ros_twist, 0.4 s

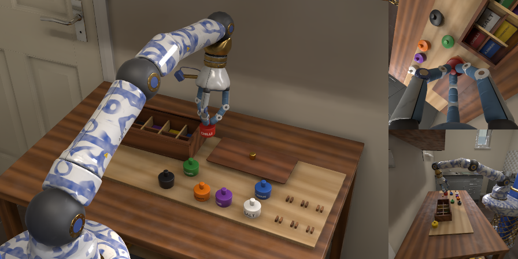R 613 -71 151, -30 0 -95, 95 4 -30, 9, tips 0 -13 146, 12 6 146, -10 6 146. Base. Camera -532 -594 1050, 72 36 -60, 43 -90 -2

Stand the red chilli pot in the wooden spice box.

twist: {linear: {x: 0.000, y: 0.050, z: 0.004}, angular: {x: -0.01, y: -0.01, z: 0.72}}
gripper: {position: 0.000}
thumb: {thumb_x: 0.000, thumb_y: 0.000, thumb_z: 0.000}
index: {index_x: 0.000, index_y: 0.000, index_z: 0.000}
middle: {middle_x: 0.000, middle_y: 0.000, middle_z: 0.000}
cmd_vel: {linear: {x: 0.000, y: 0.000}, angular: {z: 0.000}}
